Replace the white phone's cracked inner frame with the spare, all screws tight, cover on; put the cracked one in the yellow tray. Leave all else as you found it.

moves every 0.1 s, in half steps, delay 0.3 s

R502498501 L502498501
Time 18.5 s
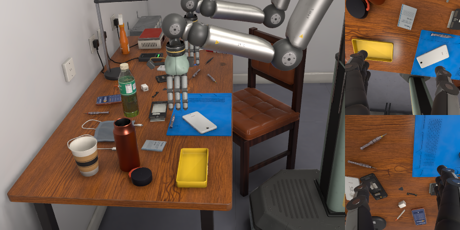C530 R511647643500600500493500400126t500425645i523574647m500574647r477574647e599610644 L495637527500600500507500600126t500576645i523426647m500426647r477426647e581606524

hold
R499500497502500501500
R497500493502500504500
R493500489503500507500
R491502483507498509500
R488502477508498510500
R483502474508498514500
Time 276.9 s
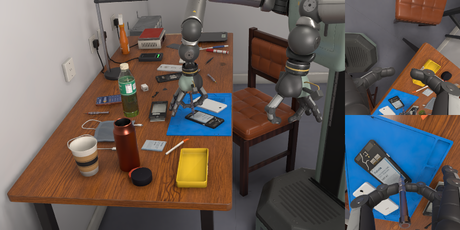C530 R506672569499600503402500478005t500487629i523581644m500510631r477581644e523574634 L568635470484598493409482461026t500523629i523398629m500479631r477398629e645553444

R502502501500492500500
R502502501500450500500e502488492
R501502498500406500500
R501502498500384500500e504478493
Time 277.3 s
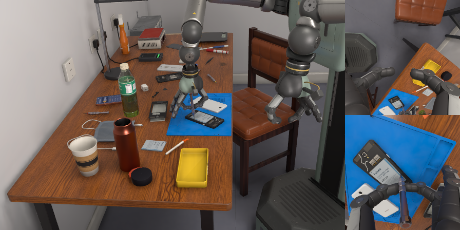C530 R506673569499600503403500477005t500487629i523581644m500510631r477581644e523575634 L568635470484598493409482461026t500523629i523398629m500479631r477398629e645553444

R503502499500380500500
R504502500500380500500e505478491
R504502500500380500500
R504502500498378499500e507476492
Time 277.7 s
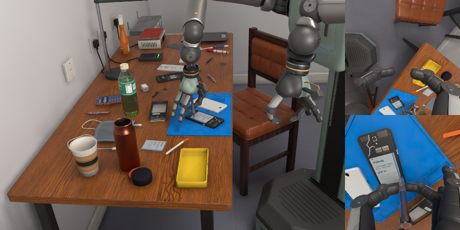C530 R506673568497600502448500415005t500487629i523581644m500510631r477581644e523570632 L568635470484598493409482461026t500523629i523398629m500479631r477398629e645553444

R506502501498380499500
R505502503500380500500
R505502503500380500500e508478491
R505502503500382500500
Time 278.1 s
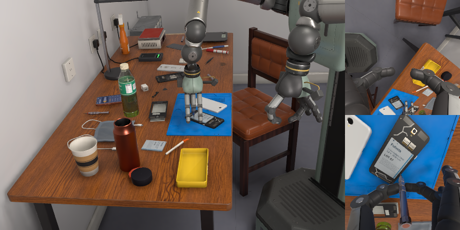C530 R507673568497600499534500406005t500487629i523581644m500510631r477581644e525564632 L568635470484598493409482461026t500523629i523398629m500479631r477398629e645553444

R506502506500384500500e500498500
R503502507498386499500e499500502
R503502507498386499500e499504502
R503502507500386500500
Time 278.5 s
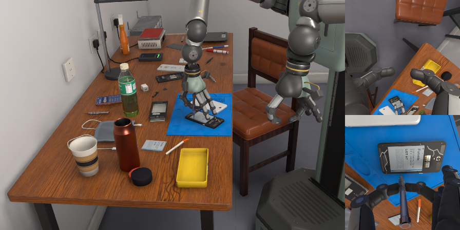C530 R508673568498600498590501456005t500487629i523581644m500510631r477581644e526561631 L568635470484598493409482461026t500523629i523398629m500479631r477398629e645553444

R503502507500384500500e498506496
R501502505500384500500
R499502506500386500500e497510493
R499502506500386500500
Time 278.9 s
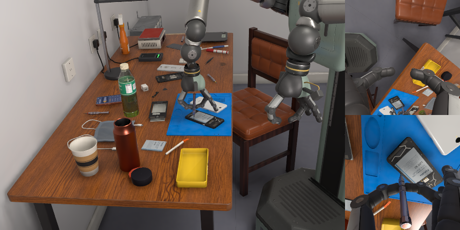C530 R508673569501600497592501538005t500487629i523581644m500510631r477581644e526560631 L568635470484598493409482461026t500523629i523398629m500479631r477398629e645553444

R499502506501386498500e497510493
R498502503501386498500e493518496
R498502503498388499500e494518499
R498502503498384499500e494520499
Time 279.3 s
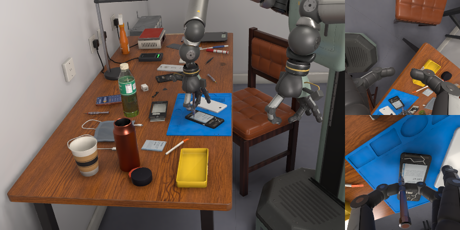C530 R508673570502600500521500598005t500487629i523581644m500510631r477581644e526560631 L568635470484598493409482461026t500523629i523398629m500479631r477398629e645553444

R499502502500382500500e496512491
R497502501500380500500e497508489
R498502499500380500500
R500502500500402500500
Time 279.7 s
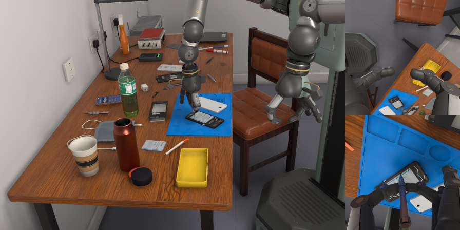C530 R507673570502600501450500587005t500487629i523581644m500510631r477581644e525563631 L568635470484598493409482461026t500523629i523398629m500479631r477398629e645553444

R502502501500448500500
R501502503500484500500
hold
hold
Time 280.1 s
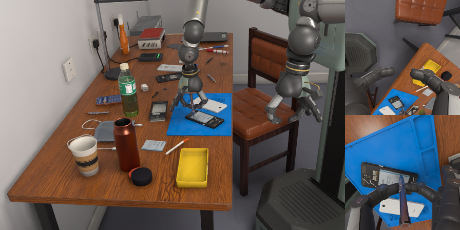C530 R506673570500600503404500529005t500487629i523581644m500510631r477581644e526561628 L568635470484598493409482461026t500523629i523398629m500479631r477398629e645553444

hold
R501494503
R501486503500508500500
R502488501500550500500
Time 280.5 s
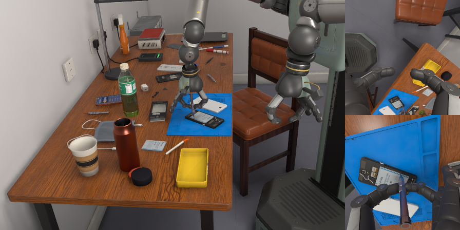C530 R506673570500600503403500526005t500487629i523581644m500510631r477581644e526561628 L568635470484598493409482461026t500523629i523398629m500479631r477398629e645553444

R505494503500594500500
R506498506500614500500
R504498505500620500500
R504498500500618500500
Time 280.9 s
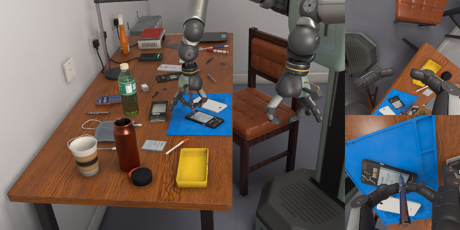C530 R506672570501600503413500549005t500487629i523581644m500510631r477581644e525563630 L568635470484598493409483461026t500523629i523398629m500479631r477398629e645553444

R506500501500618500500
R506500501502618501500
R505498499500618500500e496522511
R504498498500618500500
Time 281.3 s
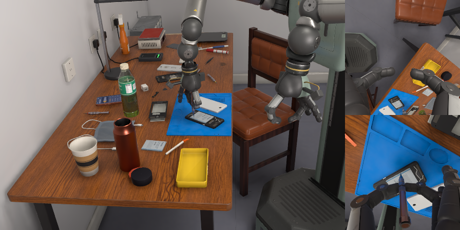C530 R507672570503600500495500600005t500487629i523581644m500510631r477581644e524570636 L568635470484598493409482461026t500523629i523398629m500479631r477398629e645553444

R505500499500618500500
R504500498502618501500
R501498498500620500500e499506497
R500498496500620500500e500494496
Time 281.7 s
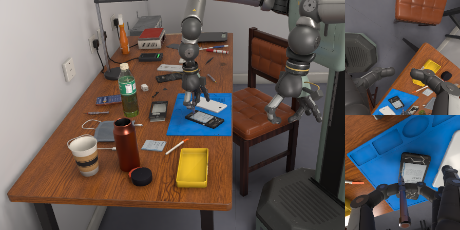C530 R508672570502600498566500575005t500487629i523581644m500510631r477581644e523575639 L568635470484598493409482461026t500523629i523398629m500479631r477398629e645553444

R502498497500618500500e500498493
R499498497500618500500e500496488
R498498499500618500500
R498498499500618500500e500496488
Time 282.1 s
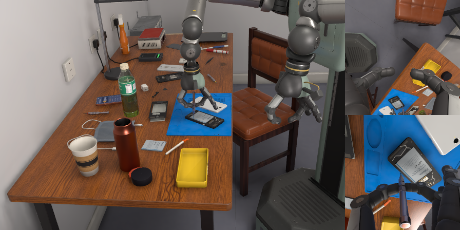C530 R508672569500600497600500496005t500487629i523581644m500510631r477581644e523575638 L568635470484598493409482461026t500523629i523398629m500479631r477398629e645553444

R497500501500620500500e501492487
R497498501502620501500e501488482
R498498503502618501500e500494484
R496496502500616500500e501492487
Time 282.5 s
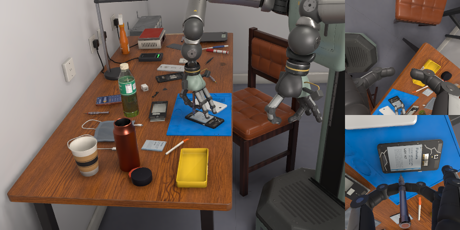C530 R507672568498600498560500420005t500487629i523581644m500510631r477581644e523574637 L568635470484598493409483461026t500523629i523398629m500479631r477398629e645553444

R498498503500618500500e500498493
R500498504500620500500e501494491
R500500504500618500500e500500493
R500498504499618502500
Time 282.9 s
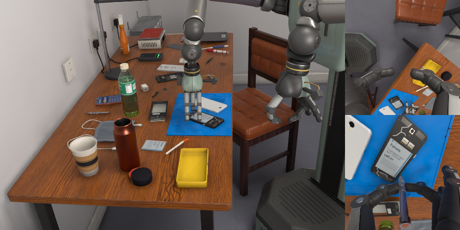C530 R506672568497600501475500403005t500487629i523581644m500510631r477581644e523573634 L568635470484598493409482461026t500523629i523398629m500479631r477398629e645553444

R501498505500612500500
R500498504500570500500
R501500503
Re500496496
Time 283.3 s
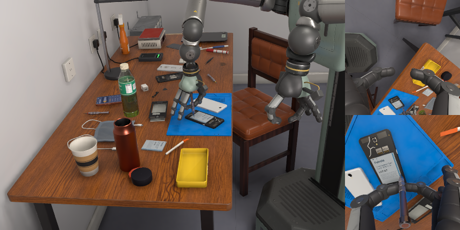C530 R506671569499600502405500468005t500487629i523581644m500510631r477581644e523575635 L568635470484598493409483461026t500523629i523398629m500479631r477398629e645553444

hold
hold
R502508501
R502514501502500501500
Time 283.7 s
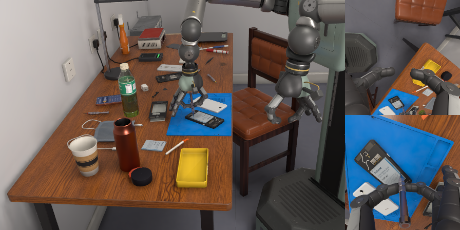C530 R506672569499600503403500478005t500487629i523581644m500510631r477581644e523575635 L568635470484598493409482461026t500523629i523398629m500479631r477398629e645553444

R502510501
R502502501500492500500
R502504501500450500500
R503504499500406500500e503482495
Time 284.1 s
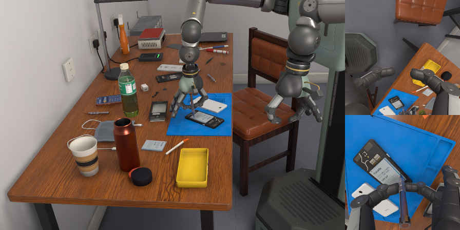C530 R506673569499600503403500477005t500487629i523581644m500510631r477581644e522576634 L568635470484598493409482461026t500523629i523398629m500479631r477398629e645553444

R503502499500386500500
R503502499500382500500
R504502500498380499500e505480496
R504502500498380499500
